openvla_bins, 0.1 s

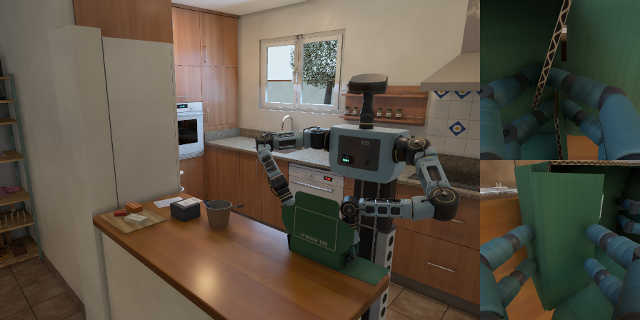R 266 296 1398, 42 88 -22, 57 -44 -70, 47, tips 18 -32 131, 19 31 131, -19 31 131, -19 -32 131. L 411 388 1260, 0 97 23, 69 17 -70, 0, tips 19 -7 123, 19 -22 130, -19 -8 128, -19 8 129. Base. Camera 1627, -1 -97 -23

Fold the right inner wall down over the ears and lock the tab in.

128 128 128 128 128 128 104 128 128 128 128 128 128 128 128 128 128 128 128 128 129 128 128 128 128 0 128 128 128 128 128 128 128 128 128 128 128 128 128 128 128
